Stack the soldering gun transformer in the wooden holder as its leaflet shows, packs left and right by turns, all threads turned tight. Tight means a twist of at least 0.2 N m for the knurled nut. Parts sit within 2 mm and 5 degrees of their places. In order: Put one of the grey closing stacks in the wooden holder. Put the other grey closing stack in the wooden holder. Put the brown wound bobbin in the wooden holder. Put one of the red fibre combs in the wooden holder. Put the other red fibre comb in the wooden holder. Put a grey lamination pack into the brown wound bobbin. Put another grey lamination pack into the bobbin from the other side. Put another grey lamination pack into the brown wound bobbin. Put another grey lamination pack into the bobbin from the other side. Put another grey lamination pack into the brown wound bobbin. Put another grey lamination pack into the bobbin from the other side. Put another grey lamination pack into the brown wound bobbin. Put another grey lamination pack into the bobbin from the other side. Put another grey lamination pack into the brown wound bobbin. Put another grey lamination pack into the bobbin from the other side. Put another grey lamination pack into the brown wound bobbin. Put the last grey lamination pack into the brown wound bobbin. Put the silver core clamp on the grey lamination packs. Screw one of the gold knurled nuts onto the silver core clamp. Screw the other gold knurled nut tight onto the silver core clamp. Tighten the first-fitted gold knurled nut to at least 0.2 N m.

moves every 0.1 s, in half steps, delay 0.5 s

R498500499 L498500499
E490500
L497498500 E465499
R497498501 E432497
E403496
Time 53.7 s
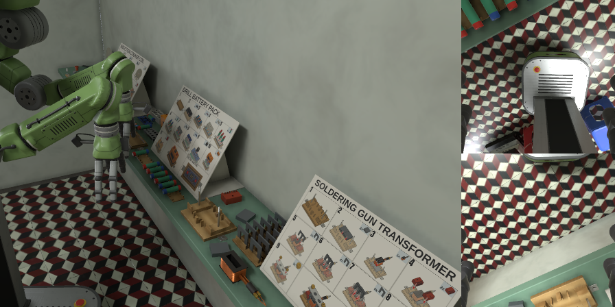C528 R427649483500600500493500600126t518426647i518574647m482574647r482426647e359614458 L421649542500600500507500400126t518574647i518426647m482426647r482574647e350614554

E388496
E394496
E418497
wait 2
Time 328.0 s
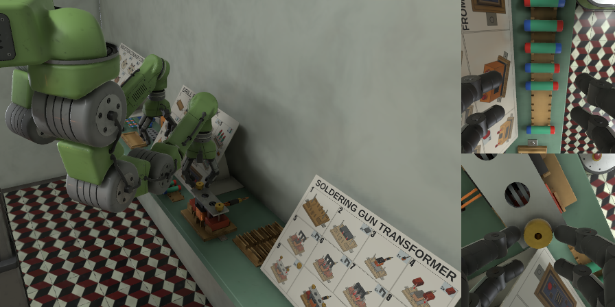C528 R484669523499600500404499474029t518477646i518523646m482523647r482477646e457620451 L443658574500600500415500448066t518541646i518459646m482459646r482541647e404623513

R500498479502380501500
R503498479502380501500
R507500480501380498500
R510500482501382498500
R513498485500382500500t500503500i500498500m500497500r500502500
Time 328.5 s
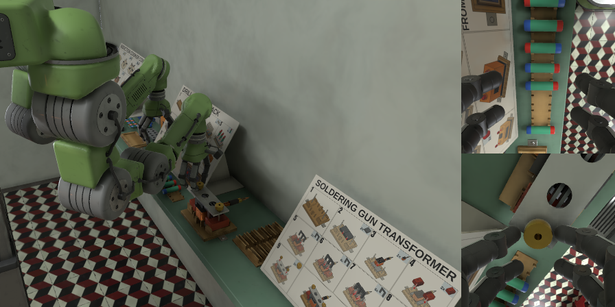C528 R480669519500600500482500402029t518477646i518523646m482523647r482477646e455617446 L443658574500600500415500448066t518541646i518459646m482459646r482541647e404623513

R516498490500380500500t500505500i500496500m500495500r500505500
R517500493500388500500i500496500
R510498495500430500500t500505500i500496500m500495500r500505500
R501498496500482500500t500500499i500495500m500495500r500505500e501482498 Le502502501
R491500498500546500500t500506498i500492498m500493498r500507498
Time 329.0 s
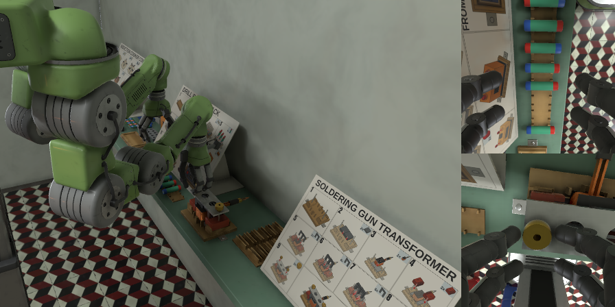C528 R482669515500600500580500440029t518477646i518523646m482523647r482477646e455613442 L443658574500600500415500448066t518541646i518459646m482459646r482541647e404623513

R486500501500594500500t500519491i500474488m500476488r500524488
R483500504500616500500t500531484i500460475m500463476r500536476
R483498507500620500500t500533481i500457471m500466476r500533476
R486498509500620500500t500533482i500457472m500470480r500530480
R489498512500620500500t500532483i500458473r500529481
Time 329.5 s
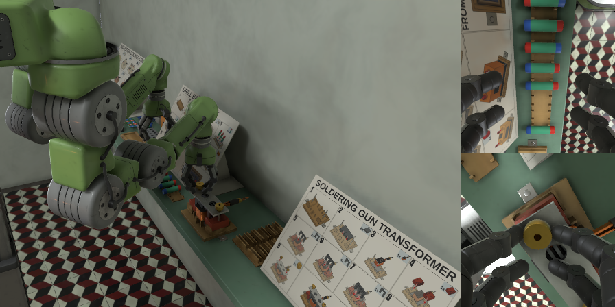C528 R485669514499600500600501495023t519480647i518519647m482516646r482484646e455610442 L443658574500600500415500448066t518541646i518459646m482459646r482541647e404623513

R491496513500620500500t500531483m500471481
R495496514500620500500t500530484i500458474m500472481
R500498516500620500500i500459474r500528481
R504496514500620500500t499529485i500459475m500473482r500527482
R508496512500620500500i500460476r500527483
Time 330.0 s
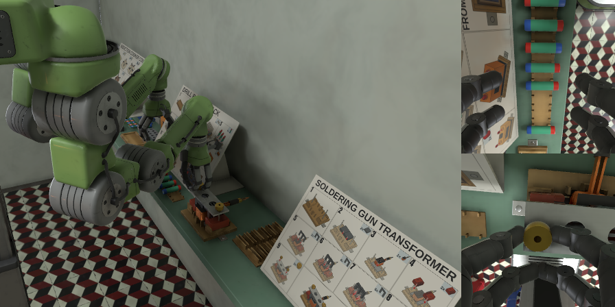C528 R481670517500600500543500410018t519483646i518517646m482505641r482495641e455615444 L443658574500600500415500448066t518541646i518459646m482459646r482541647e404623513

R511498512500620500500m500474483r500526483
R513498509500620500500
R516496506500620500500t500528486
R517496502500620500500
R517496499500620500500
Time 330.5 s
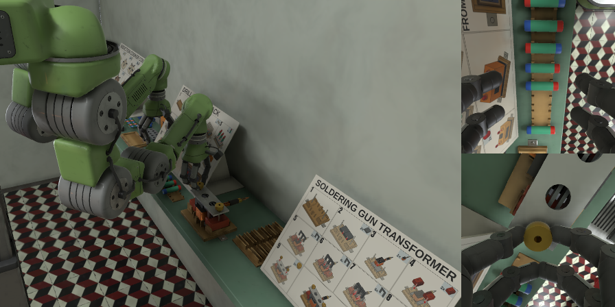C528 R482670521500600500438500422018t519483646i518517646m482505642r482495641e456618449 L443658574500600500414500448066t518541646i518459646m482459646r482541647e404623513

R518498495501620498500
R516496490501620498500i500461477m500475484r500525484
R515496486500620500500
R512498484500620500500
R507498483500620500500
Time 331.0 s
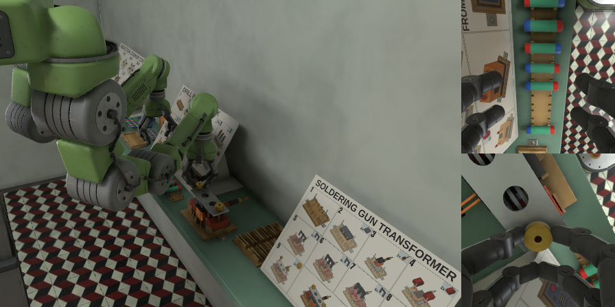C528 R486670522499600500403500522018t518483646i518517646m482505642r482495642e459621452 L443658574500600500415500448066t518541646i518459646m482459646r482541647e404623513

R504496480500620500500
R502498480500620500500
R496498480500620500500t500527487i500462478m500476485
R492496482498620499500
R490498484498612499500t500521491i500470485m500481489r500519489
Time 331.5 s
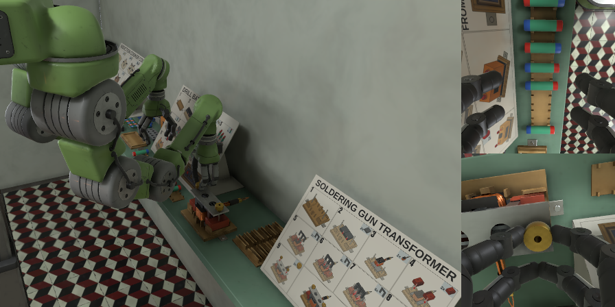C528 R489670519499600500478500598018t518483646i518517646m482505642r482495642e460626450 L443658574500600500415500448066t518541646i518459646m482459646r482541647e404623513

R494498489500572500500t500507497i500489496m500493497r500507497
Rt500499500i500500501m500501500r500499500
R501498496500504500500t500499500i500501500
R501498496t500499500i500501500m500501500r500499500
Rt500499499i500502499m500501499r500498499
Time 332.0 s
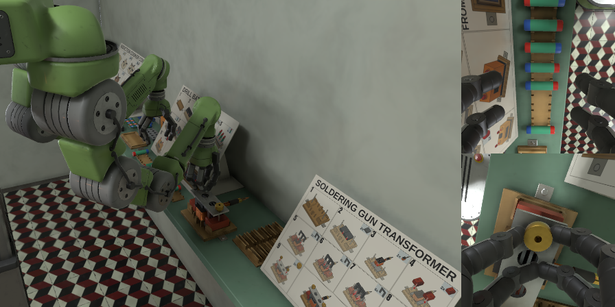C528 R487670515500600500578501563018t518483646i518517646m482505642r482495642e458631447 L443658574500600500415500448066t518541646i518459646m482459646r482541647e404623513

Rt500497499i500503499m500503500r500497500
hold
R500498497500492500500i500501500m500503501r500497501
R506498502500450500500t500500501m500509503r500491503
R510498506501406498500i500500501m500510503r500490503
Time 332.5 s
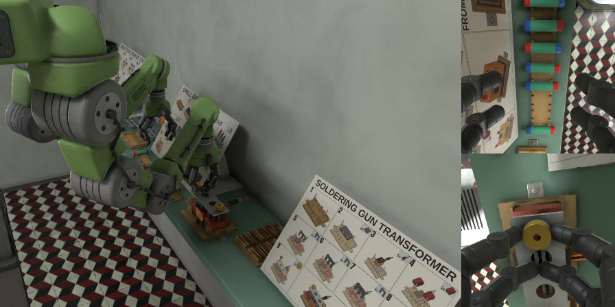C528 R487670514499600500589501545025t519479646i518520646m482507642r482492642e458631447 L443658574500600500414500448066t518541646i518459646m482459646r482541647e404623513

R511498512503386500500i500501501m500510503r500491503
R509500514500380500500r500494502
R505498515500380500500m500504501r500496501
R500498516500380500500
R494498516503380500500
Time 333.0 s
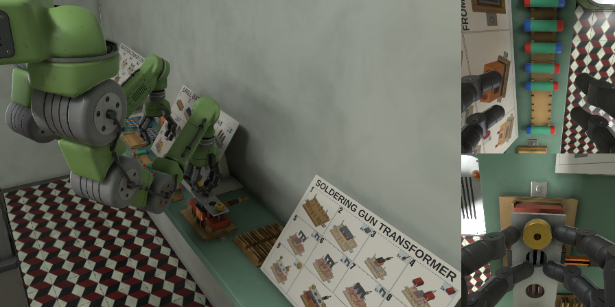C528 R488670515500600500568500574029t519477646i518522646m482516645r482484644e459630448 L443658574500600500415500448066t518541646i518459646m482459646r482541647e404623513

R491498513503382500500
R488498511500382500500
R484498510500380500500
R483498507503380500500
R482498503503380500500
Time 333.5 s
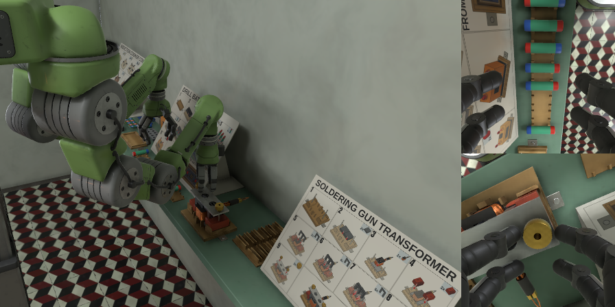C528 R489670520500600500463500593029t519477647i518523647m482522646r482478646e460625451 L443658574500600500415500448066t518541646i518459646m482459646r482541647e404623513

R481498497501380498500
R480498493500382500500
R482498490500382500500
R485498487500380500500
R489498482500380500500
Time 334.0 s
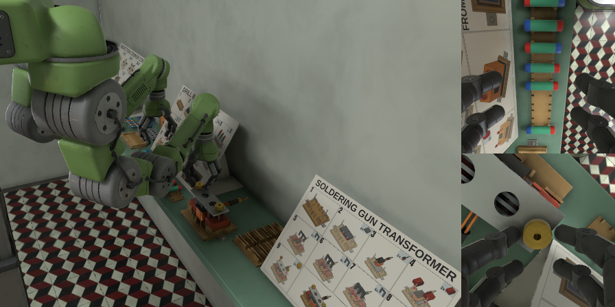C528 R485670523500600500400500507029t519477647i518523647m482522646r482477646e458622452 L443658574500600500415500448066t518541646i518459646m482459646r482541647e404623513

R492498482500380500500
R494500479500380500500
R497500479502380501500
R503498479502380501500
R509498481501380498500
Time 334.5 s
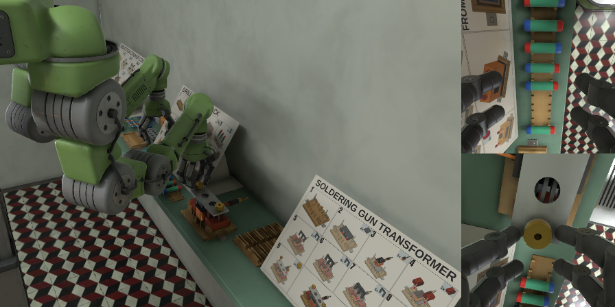C528 R481670521500600500450500413029t519477647i518523647m482522646r482477646e456620449 L443658574500600500415500448066t518541646i518459646m482459646r482541647e404623513

R512498484501382498500
R513498485500382500500t500503500i500497500m500498500r500502500
R515500489500380500500t500505500i500495500m500496500r500504500
R515500492500388500500t500505500i500495500
R511498494500430500500t500505500i500495500m500496500r500504500
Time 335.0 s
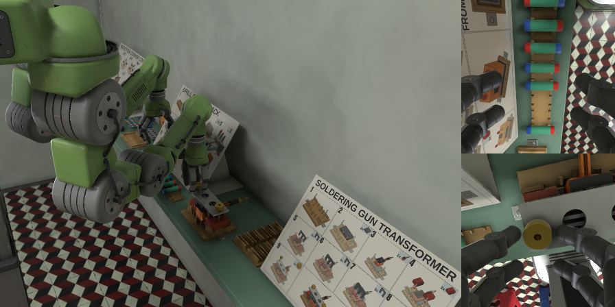C528 R481670516500600500557500418029t519477647i518523647m482522646r482477646e455617444 L443658574500600500415500448066t518541646i518459646m482459646r482541647e404623513

R503498497500482500500t500500499i500499500m500496501r500504501
R493500499500546500500t500500499m500496500r500504500
R484500500500596500500t500508498i500490497m500493498r500507498
R482498505500616500500t500521492i500472487m500476488r500523488
R485498508500618500500t500531484i500458475m500464477r500536477
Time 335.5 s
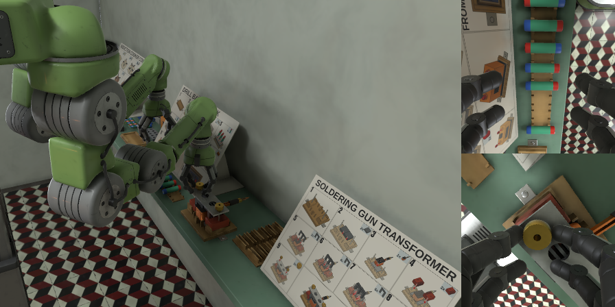C528 R485670514500600500600500500023t519480647i518520647m482518646r482481646e456613442 L443658574500600500415500448066t518541646i518459646m482459646r482541647e404623513

R487498512500620500500t500533482i500456472m500468478r500532478
R491498513500620500500t500529485i500460476m500475484r500525485
R495498514500620500500t500527486i500462478m500478486r500522487
R498496517500620500500t500525488i500464480m500480488r500520489
R502498515500620500500t500524488i500465481m500481489r500519489
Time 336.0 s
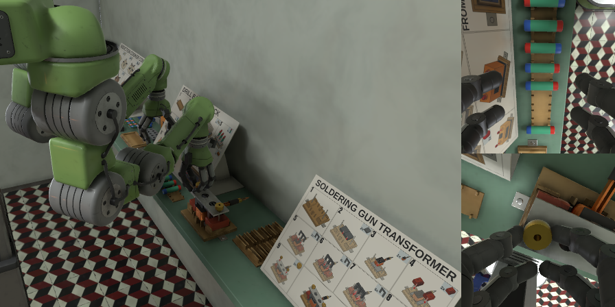C528 R482670515499600500571500429019t519483646i518517647m482505642r482495641e455616443 L443658574500600500414500448066t518541646i518459646m482459646r482541647e404623513

R507498514500620500500t500523489i500466482m500482490r500518490
R511498512500620500500i500467482
R512498511500620500500i500467483m500483490r500517490
R516498506498620499500t500522490r500517491
R517498502498620499500i500468484m500483491
